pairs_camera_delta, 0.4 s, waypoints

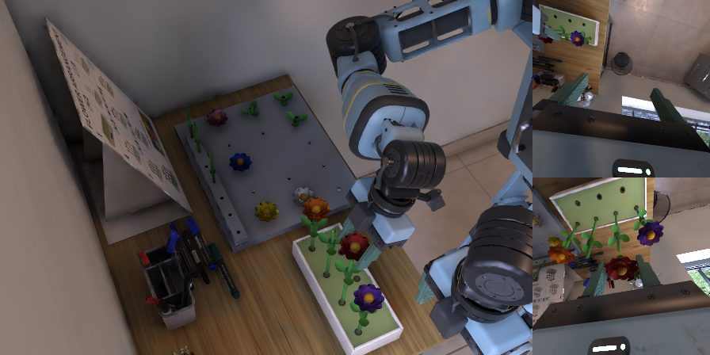R 148 118 1026, -30 66 69, 41 74 -53, 50. L 225 192 735, 1 58 82, 42 74 -53, 110. Base. Camera 1178, -1 -58 -81

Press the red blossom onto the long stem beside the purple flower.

R: position x=+0 y=+14 z=+22 rotation rx=+0.1 ry=+0.0 rz=+0.0 grip=-12 | L: position x=+0 y=+0 z=+0 | base forward=+0 left=+0 turn_left=+0.0
